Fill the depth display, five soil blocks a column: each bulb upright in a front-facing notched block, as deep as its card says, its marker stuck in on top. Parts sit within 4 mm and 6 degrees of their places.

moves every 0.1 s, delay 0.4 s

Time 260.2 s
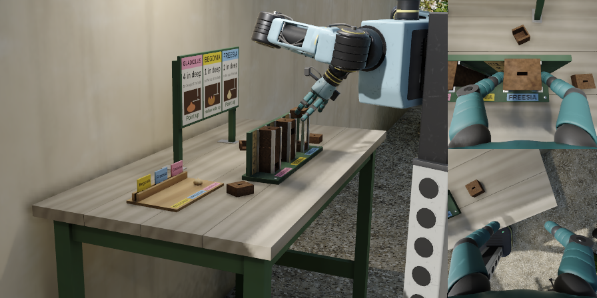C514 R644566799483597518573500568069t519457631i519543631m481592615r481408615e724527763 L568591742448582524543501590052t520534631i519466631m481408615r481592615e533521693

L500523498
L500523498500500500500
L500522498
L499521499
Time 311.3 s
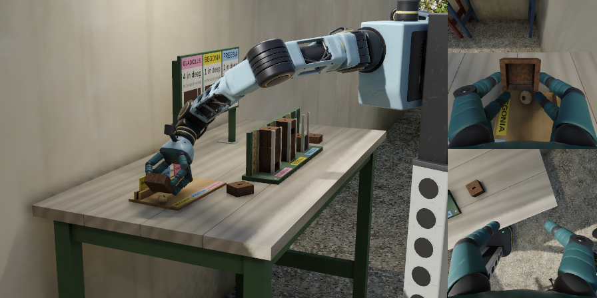C514 R644566799483597518573500568069t519457631i519543631m481592615r481408615e724528764 L462611609468567433410501544052t519531631i519463631m481472631r481528631e527536602

L496498489522501490500
L496498489522500490500
L496498489522500490500
L497499490521500490500
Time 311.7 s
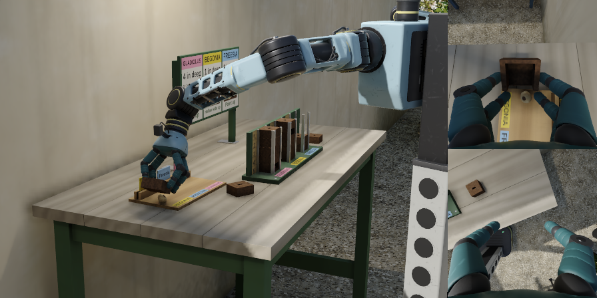C514 R644566799483597518573500568069t519457631i519543631m481592615r481408615e724528764 L461610607477586454411501545052t519531631i519463631m481472631r481528631e533533595

L497499491518501492500
L498499494513501494500
L499501496508500497500
L501504498
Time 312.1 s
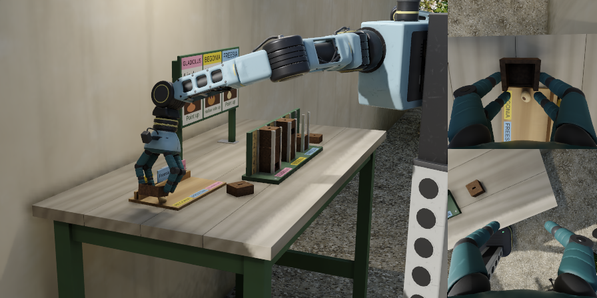C514 R644566799483597518573500568069t519457631i519543631m481592615r481408615e724528764 L460610604489597478411500545052t519531631i519463631m481472631r481528631e535532593

L501505499
hold
L501502500
hold
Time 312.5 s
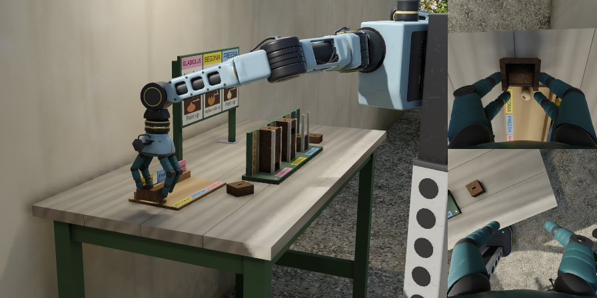C514 R644566799483597519573500568069t519457631i519543631m481592615r481408615e724528764 L459611602496600494411499546052t519531631i519463631m481472631r481528631e533533595

hold
hold
L504503501500501500500
L508506503500502500500
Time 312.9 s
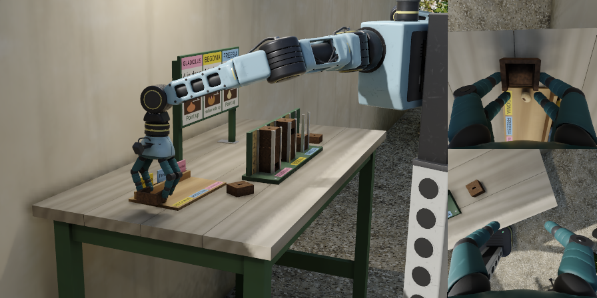C514 R644566799483597519573500568069t519457631i519543631m481592615r481408615e724528764 L459612602496600494411499546052t519531631i519463631m481472631r481528631e533533595

L511511504e506503496
L513512505500502500500
L511513505
L508511505500501500500
L505509505
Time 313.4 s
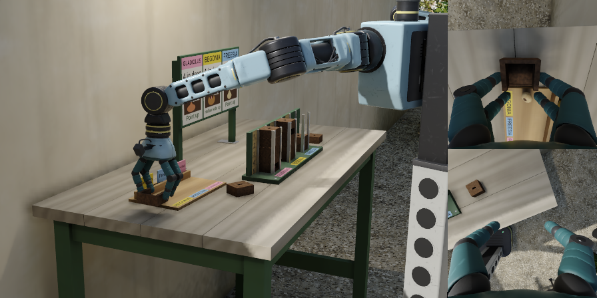C514 R644566799483597519573500568069t519457631i519543631m481592615r481408615e724528764 L460614602496600494412499547052t519531631i519463631m481472631r481528631e534533594

L504507505
L503505504
L503504503
Lm500498500r500502500
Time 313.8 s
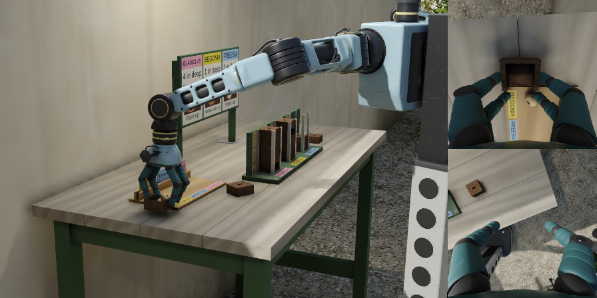C514 R644566799483597518573500568069t519457631i519543631m481592615r481408615e724529764 L463618604496600494412500548052t519531631i519463631m481472631r481528631e535534594

Lm500496501r500503500
L501502500m500493501r500505501
Lm500492502r500506502
hold
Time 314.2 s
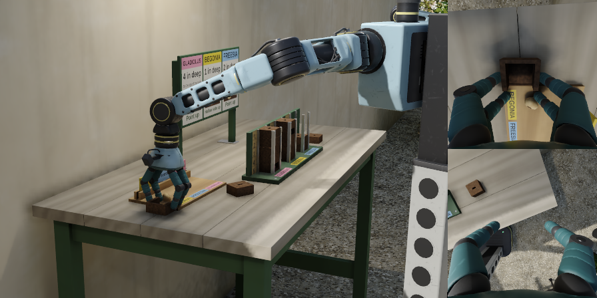C514 R644566799483597519573500568069t519457631i519543631m481592615r481408615e724529764 L464620605496600494412500548052t519531631i519463631m481472631r481528631e535534594

Lm500492502r500505502
Lt500498500i500505500m500496501r500502501
Lt500499500i500501500m500501500r500500499
L500502499t500502500i500498500m500500499r500501499
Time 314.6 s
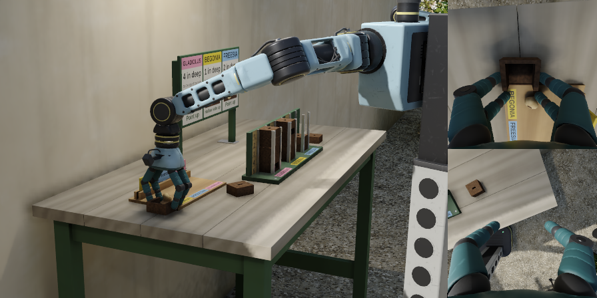C514 R644566799483597518573500568069t519457631i519543631m481592615r481408615e724529764 L464620606496600494412500548052t519531631i519463631m481471631r481530631e534534594

L500501499t500504500i500496500m500497499r500503499
L500498499t500509500i500492500m500490500r500510500
L501492499t500510500i500491500m500485500r500515500
L501486500i500496500
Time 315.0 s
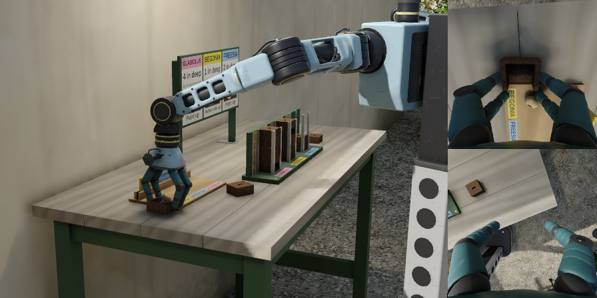C514 R644566799483597518573500568069t519457631i519543631m481592615r481408615e724529764 L464620606496600494412499548053t519531631i519462631m481469631r481531632e535534594

L501481500i500501500m500494500r500505500
L501483500m500499500
L501489499m500501500r500499500
hold
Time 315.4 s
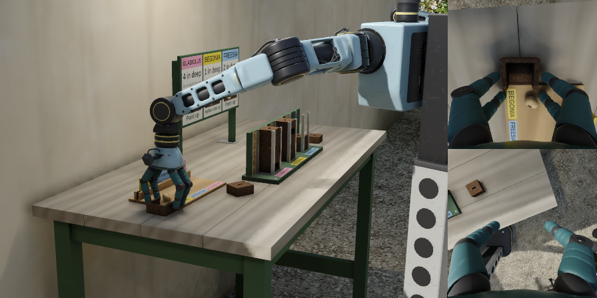C514 R644566799483597519573500568069t519457631i519543631m481592615r481408615e724529764 L464619606496600494412500548068t519539631i519456631m481462631r481538631e535534593

hold
hold
hold
L501499502500504500500
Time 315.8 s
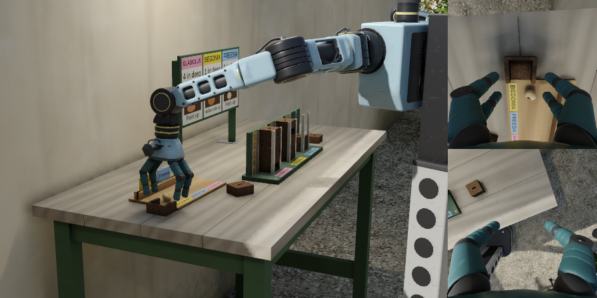C514 R644566799483597519573500568069t519457631i519543631m481592615r481408615e724529764 L464614606496600494412499548071t519543631i519456631m481456631r481544631e536533592

L501499503500510500500
L500499506501519499500
L500499507501528499500
L499498510502536498500
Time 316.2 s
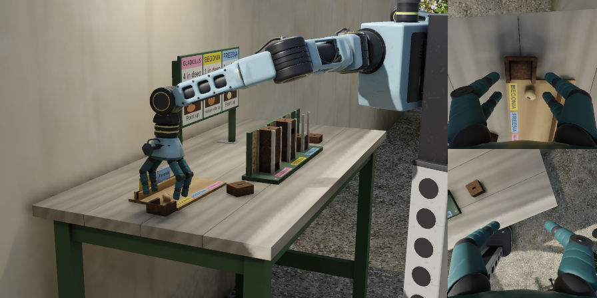C514 R644566799483597519573500568069t519457631i519543631m481592615r481408615e724529764 L464614606496600494412500548070t519543631i519456631m481457631r481543631e536533592

L499498511502542498500
L499498512502544497500
L499498512501545497500
L499498512501542498500
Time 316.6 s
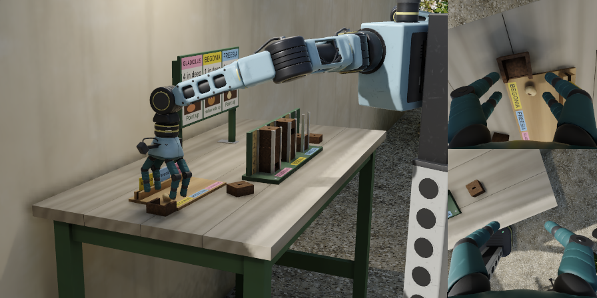C514 R644566799483597519573500568069t519457631i519543631m481592615r481408615e724529764 L464613608496600495427500568070t519543631i519456631m481457631r481543631e536533592

L499499510501538498500
L499499507501528498500
L500499505500519499500
L500500503500510500500
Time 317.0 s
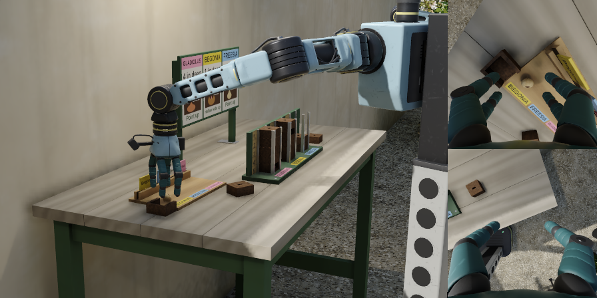C514 R644566799483597519573500568069t519457631i519543631m481592615r481408615e724529764 L463613612498600499472500596070t519543631i519456631m481457631r481543631e535533594

L501502501
hold
hold
L501500500
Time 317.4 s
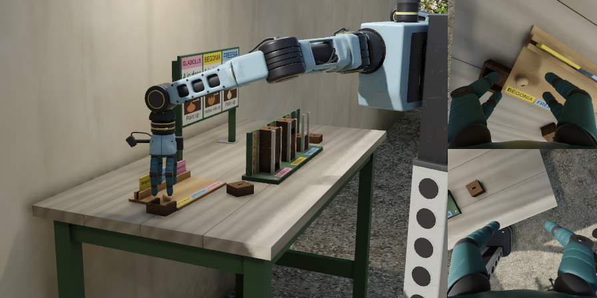C514 R644566799483597519573500568069t519457631i519543631m481592615r481408615e724529764 L463613615500600500504500600070t519543631i519456631m481457631r481543631e533533595

hold
L501500500
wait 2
Lt500483500i500513500m500494500r500507500
Lt500485502i500509502m500492500r500509500
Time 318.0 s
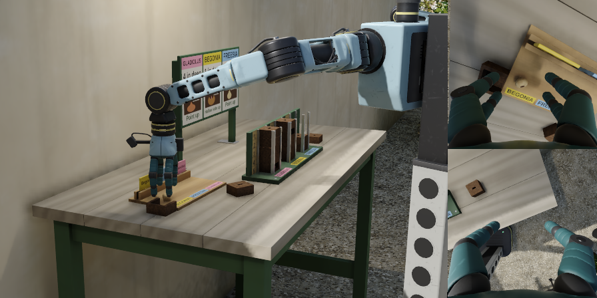C514 R644566799483597519573500568069t519457631i519543631m481592615r481408615e724529764 L463614615500600500506500600070t519543631i519456631m481457631r481543631e533533596

Lt500485502m500485498r500515498
Lt500486501i500507502m500485497r500515497
Lt500484499i500508501m500485496r500515496
Lt500484498i500509501m500487496r500514496
Li500510500m500490497r500511496
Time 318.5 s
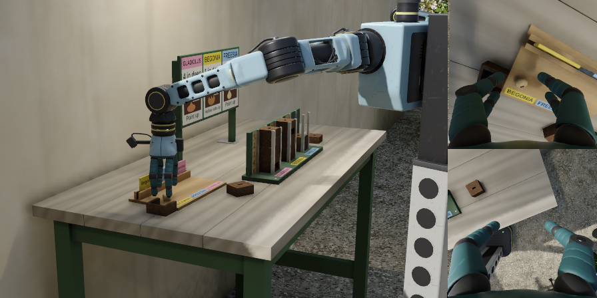C514 R644566799483597519573500568069t519457631i519543631m481592615r481408615e724529764 L463614615500600500506500600049t519529632i519465632m481451631r481550631e533533596

Lt500494499i500510500m500492498r500509497
Li500510499m500494498r500507497
Li500510499m500494498r500506498
Li500510498m500495498r500505498
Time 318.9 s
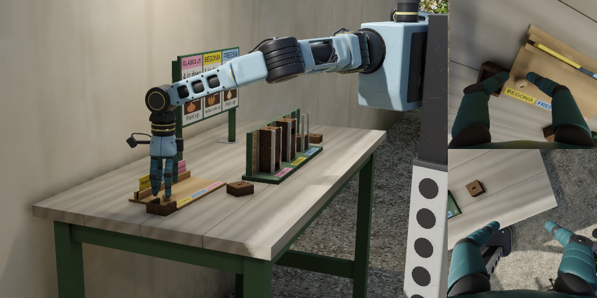C514 R644566799483597519573500568069t519457631i519543631m481592615r481408615e724529764 L463614615500600500506500600023t519512632i519473633m481435627r481566627e533533596

Li500509499m500495499r500504499
Lm500496499r500504499
Li500504499m500504503r500497503
Lm500497499r500504498
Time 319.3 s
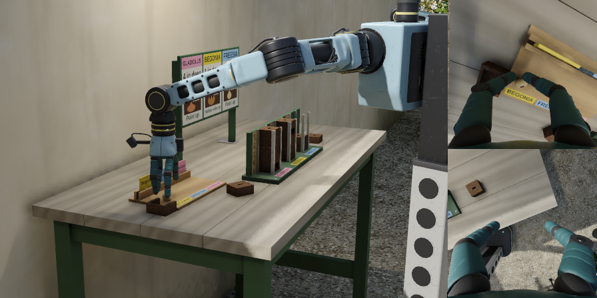C514 R644566799483597519573500568069t519457631i519543631m481592615r481408615e724529764 L463614615500600500506500600008t519508631i519484633m481427625r481575624e533533596

Lm500494497r500506497
hold
Lm500494497r500506497
Lm500495497r500505497
Lm500496498r500505497
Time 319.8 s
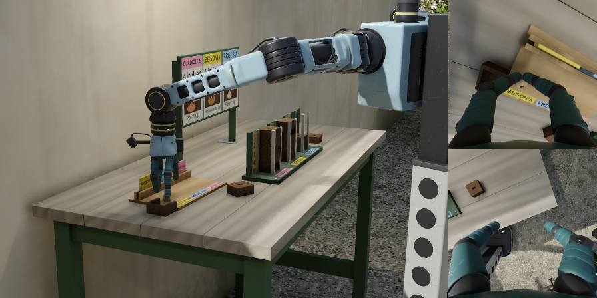C514 R644566799483597519573500568069t519457631i519543631m481592615r481408615e724529764 L463614615500600500506500600000t519508631i519492631m481424625r481578624e533533596

Lm500496497r500505496
Lm500496498r500505496
Lm500496498r500504497
Lm500497498
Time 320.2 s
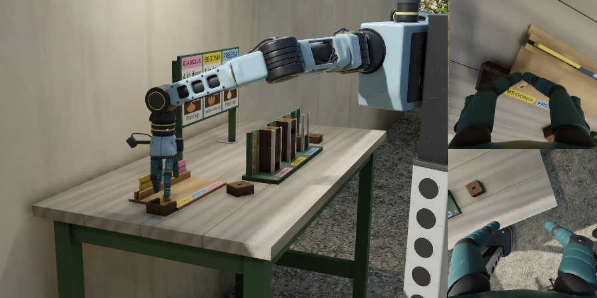C514 R644566799483597519573500568069t519457631i519543631m481592615r481408615e724529764 L463614615500600500506500600000t519508631i519492631m481417621r481585620e533533596

Lm500496497
hold
hold
L501504499
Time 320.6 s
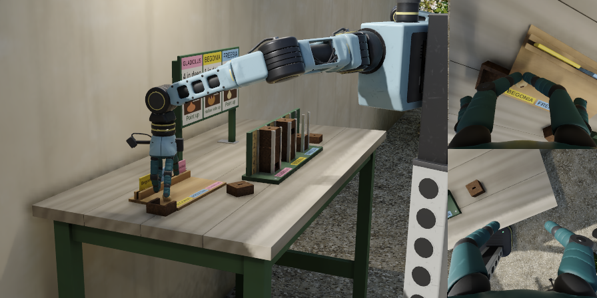C514 R644566799483597519573500568069t519457631i519543631m481592615r481408615e724529764 L463614615500600500506500600000t519508631i519492631m481410617r481592615e533533596

L501509498500499499500
L501512498
L501512499500498500500
L502510500
L502507499
L504503499500500500500
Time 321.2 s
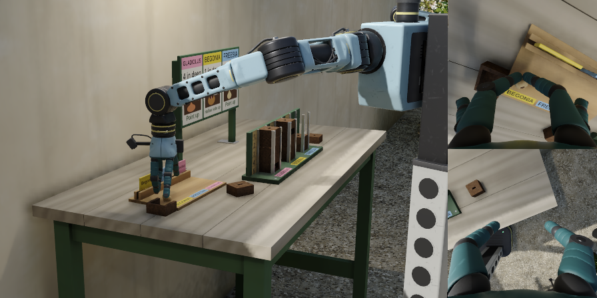C514 R644566799483597519573500568069t519457631i519543631m481592615r481408615e724529764 L463616615500600500506500600000t519508631i519492631m481408615r481592615e532534597

L505500499
L506497500
L507495500
L507494500
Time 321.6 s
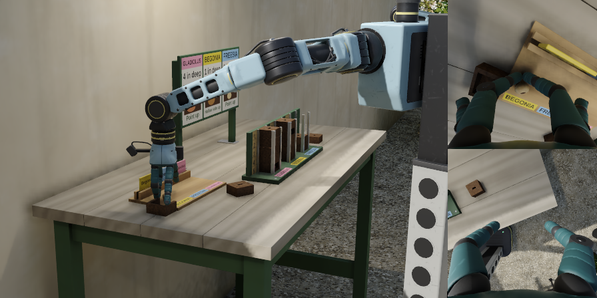C514 R644566799483597519573500568069t519457631i519543631m481592615r481408615e724529764 L463619615500600500504500600000t519508631i519492631m481408615r481592615e531534597

L507493499
L507494499
L508494500
L508495500
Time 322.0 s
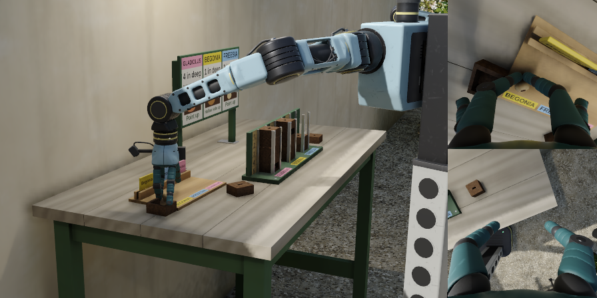C514 R644566799483597519573500568069t519457631i519543631m481592615r481408615e724529764 L464619615500600500504500600000t519508631i519492631m481408615r481592615e532534596

L508495500
L508495499
L509495499
L508495499
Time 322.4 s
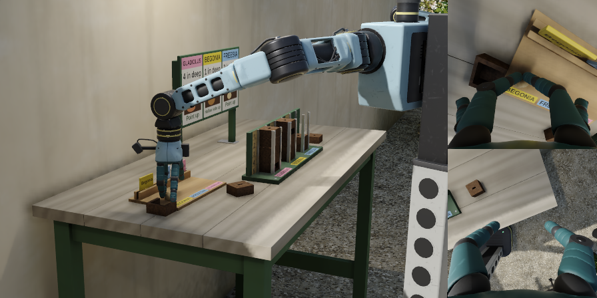C514 R644566799483597519573500568069t519457631i519543631m481592615r481408615e724529764 L467617614500600500504500600000t519508631i519492631m481408615r481592615e534533594

L507494500
L504493499
L502493500
hold
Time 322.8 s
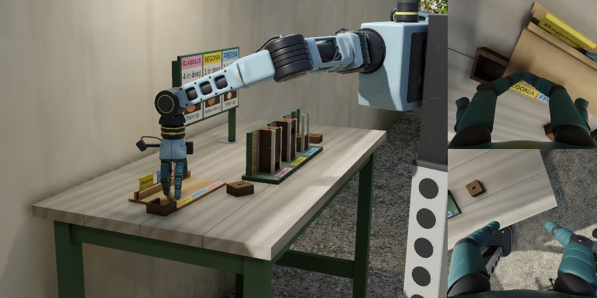C514 R644566799483597519573500568069t519457631i519543631m481592615r481408615e724529764 L470615614500600500504500600000t519508631i519492631m481408615r481592615e537532591

hold
hold
hold
hold
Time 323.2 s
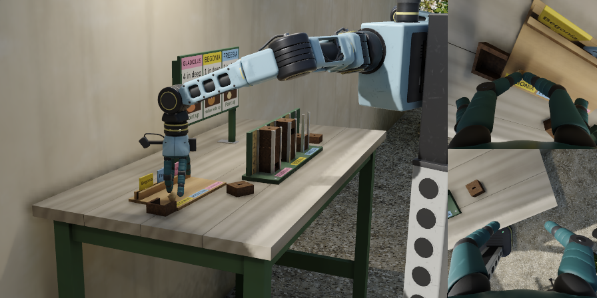C514 R644566799483597519573500568069t519457631i519543631m481592615r481408615e724529764 L471613614500600500504500600000t519508631i519492631m481408615r481592615e538531591

hold
L501499500500496500500t500512500i500485500m500524514r500476514
L501498499500491500500t500519500i500481500m500565516r500435516
L502497499500481500500
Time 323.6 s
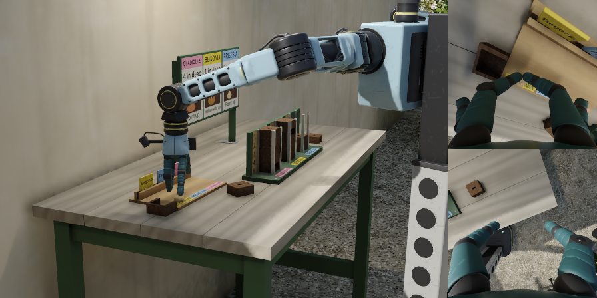C514 R644566799483597519573500568069t519457631i519543631m481592615r481408615e724529764 L471613614500600500504500600000t519508631i519492631m481408615r481592615e538531591

L502497498500472500500
L502496499500464500500
L502495498500459501500e503501497
L502495498500456501500
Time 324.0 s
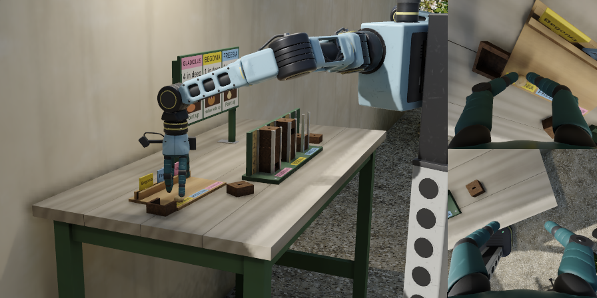C514 R644566799483597519573500568069t519457631i519543631m481592615r481408615e724529764 L471613614501600500498500600026t519521631i519479631m481443632r481557632e538531591

L502495498500455500500
L502496499500458500500
L502496499500463500500
L502497499500472500500
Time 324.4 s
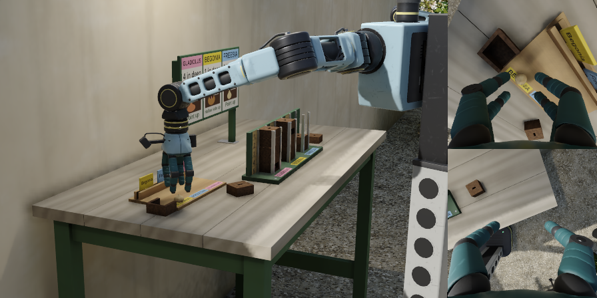C514 R644566799483597519573500568069t519457631i519543631m481592615r481408615e724529764 L471612614500600500462500593038t519527631i519473631m481472631r481528631e539530590

L501498499500481500500
L501501499500490500500
L501504500
L501504500
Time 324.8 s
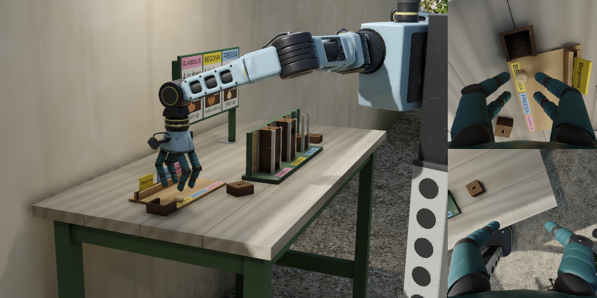C514 R644566799483597519573500568069t519457631i519543631m481592615r481408615e724529764 L471610613500600500422500562038t519527631i519473631m481473631r481527631e540530589

L501503500
L501502500500500500500
hold
hold
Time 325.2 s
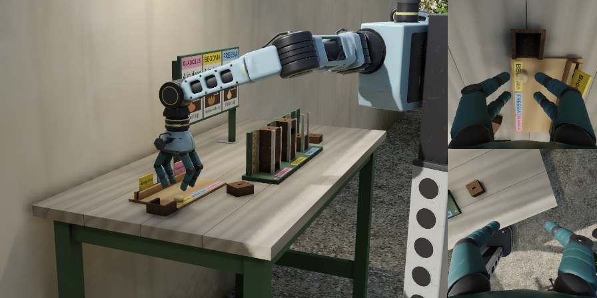C514 R644566799483597519573500568069t519457631i519543631m481592615r481408615e724529764 L472611613500600500412500548038t519527631i519473631m481473631r481527631e540530590

hold
L501504500t500494500i500506500m500506500r500494500
L502509501t500488500i500512500m500512500r500488500
L502512501i500512500m500512500r500488500
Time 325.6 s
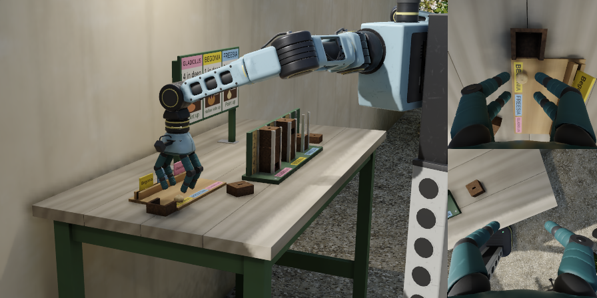C514 R644566799483597519573500568069t519457631i519543631m481592615r481408615e724529764 L472612613500600500412500547038t519527631i519473631m481473631r481527631e539530590

L502513501t500494498i500509497m500510497r500490497
L501512500t500497500i500504500m500504500r500496500
L501510500t500494498i500509497m500509497r500491497
L501508499t500487495i500518492m500518492r500482492
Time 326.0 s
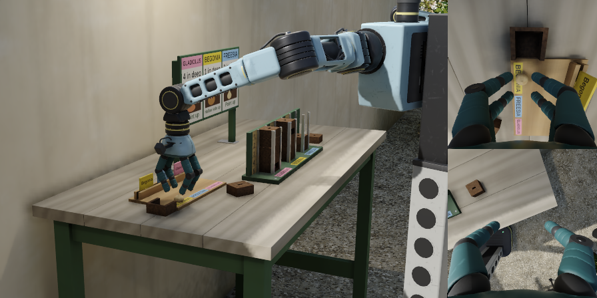C514 R644566799483597519573500568069t519457631i519543631m481592615r481408615e724529764 L472614613500600500412500548023t519519631i519480631m481479631r481521631e539530590

L501506500t500499499i500502499m500503499r500497499
L501504500t500505502i500494503m500494503r500506503
L501502500
L501501499i500494503
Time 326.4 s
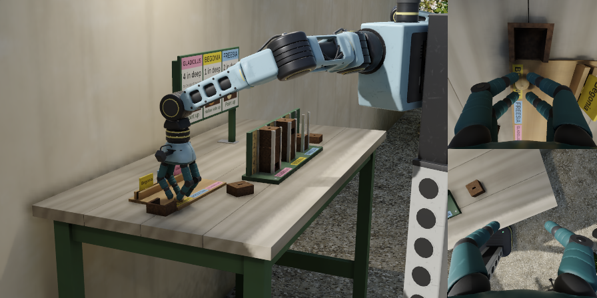C514 R644566799483597519573500568069t519457631i519543631m481592615r481408615e724529764 L472618614500600500412500548007t519512630i519489629m481489630r481511630e538531591

Lt500501501
hold
hold
L502499505
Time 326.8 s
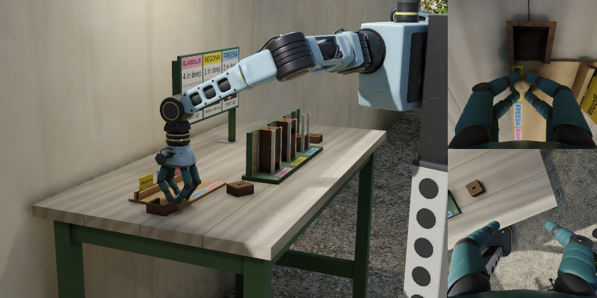C514 R644566799483597519573500568069t519457631i519543631m481592615r481408615e724529764 L472620614500600500412500548011t519514631i519487631m481487631r481513631e537531592

L503499511
L503499517498500501500
L503499518496500502500
L501498511489500506500
L498497501482500509500
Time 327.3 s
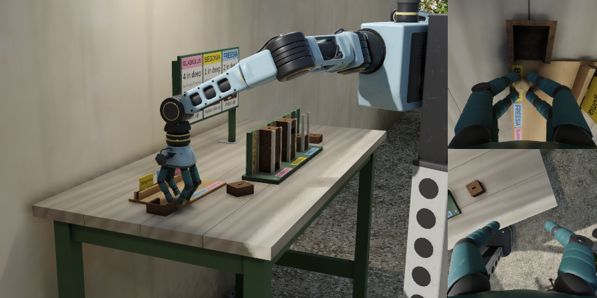C514 R644566799483597519573500568069t519457631i519543631m481592615r481408615e724529764 L472620614500600500412500547013t519515631i519486631m481486631r481514631e537531592

L495497492476500513500r500501500
L494497488472500515500m500499500
L493497486471501516500
L493497486472501515500
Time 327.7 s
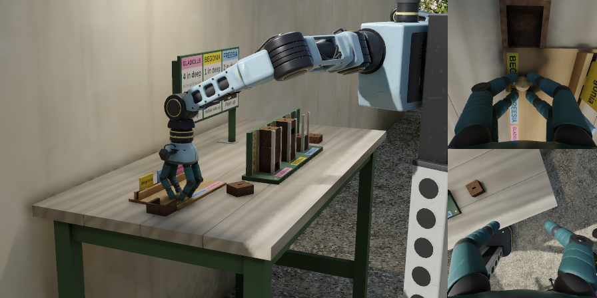C514 R644566799483597519573500568069t519457631i519543631m481592615r481408615e724529764 L473619619496600492412500547013t519515631i519486631m481486631r481514631e536531592

L494498489478501512500
L496499493484500509500r500502500
L500499499491500505500m500499500
L503498503
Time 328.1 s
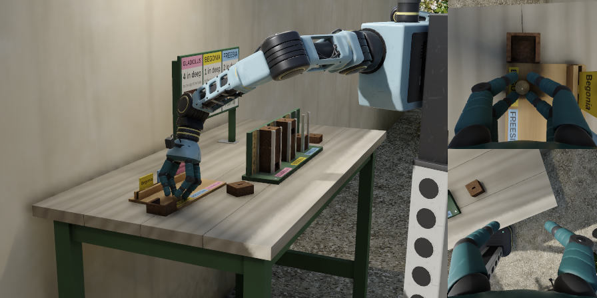C514 R644566799483597518573500568069t519457631i519543631m481592615r481408615e724529764 L470618614479590461412500548013t519515631i519486631m481486631r481514631e534531594

L504498504r500499500
Lr500499500
hold
hold
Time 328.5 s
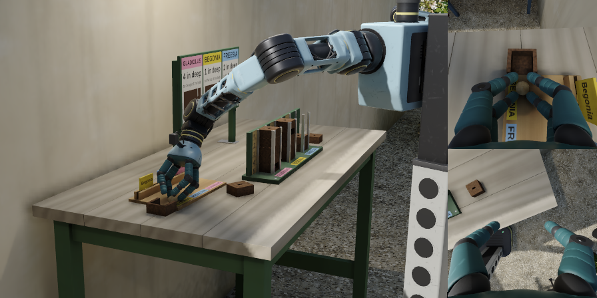C514 R644566799483597518573500568069t519457631i519543631m481592615r481408615e724529764 L468617612471579446412500548013t519515631i519486631m481486631r481515631e531533597

Lt500508500i500492500m500507500r500494500
Lt500517501i500489501
Lt500518501i500488501
Lt500519500i500488501r500497500
Lt500514499i500488500
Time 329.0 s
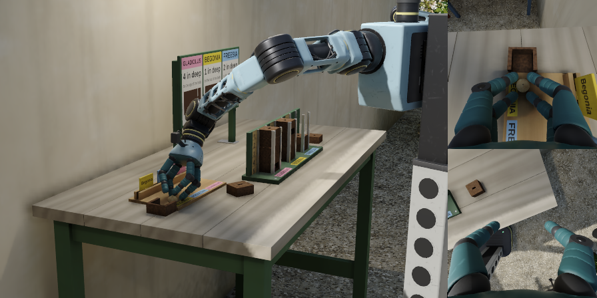C514 R644566799483597518573500568069t519457631i519543631m481592615r481408615e724529764 L469617613471579446412500548015t519516631i519485631m481486631r481514631e531533597

Li500488500
Li500489499
Li500490499
hold
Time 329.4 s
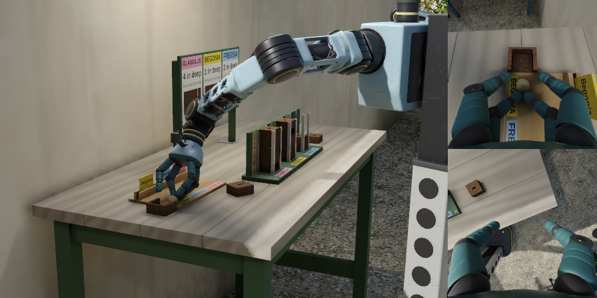C514 R644566799483597518573500568069t519457631i519543631m481592615r481408615e724529764 L469617613471579446412500548048t519536632i519472632m481492631r481509631e531533597

hold
hold
L499500497
L497501494
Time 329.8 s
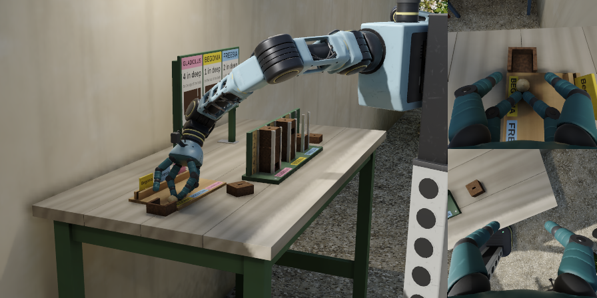C514 R644566799483597518573500568069t519457631i519543631m481592615r481408615e724529764 L469617613471579446412500548067t519542631i519460631m481492631r481508631e531533597

L496501491
L496500490
L496499490
L496499490
L497499492
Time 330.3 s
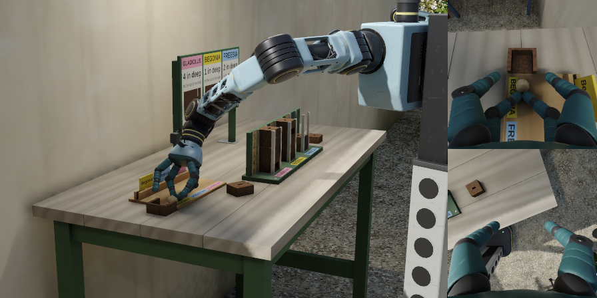C514 R644566799483597518573500568069t519457631i519543631m481592615r481408615e724529764 L469617613471579446412500548069t519542631i519458631m481492631r481508631e531533597

L497500493
L498500494
L498500494
L498500494
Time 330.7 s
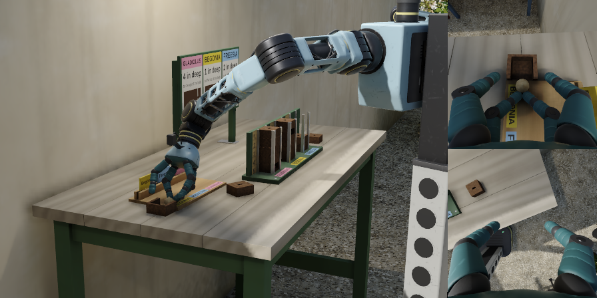C514 R644566799483597518573500568069t519457631i519543631m481592615r481408615e724529764 L467617609471579446412500548069t519542631i519458631m481492631r481508631e532533597

L498500494r500500501
L498500494m500499501
L498500494
L497500493r500501501
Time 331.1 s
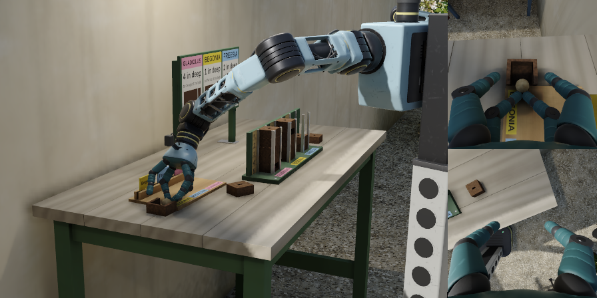C514 R644566799483597518573500568069t519457631i519543631m481592615r481408615e724529764 L466617607471579446412500548069t519542631i519458631m481492631r481508631e532532596

L497500493r500502501
hold
Lr500503500
Lm500500499r500503499
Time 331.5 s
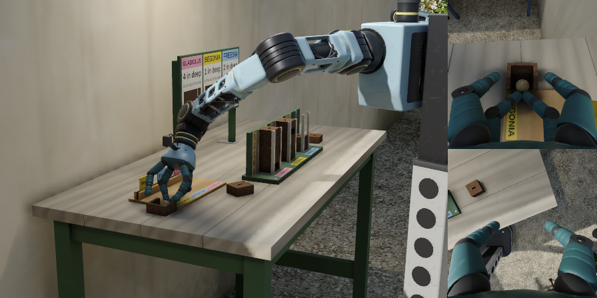C514 R644566799483597518573500568069t519457631i519543631m481592615r481408615e724529764 L465617605471579446412500548069t519542631i519458631m481492631r481507631e532532596

Lm500501499
Lm500501498r500501499
Lm500501499r500499500
hold
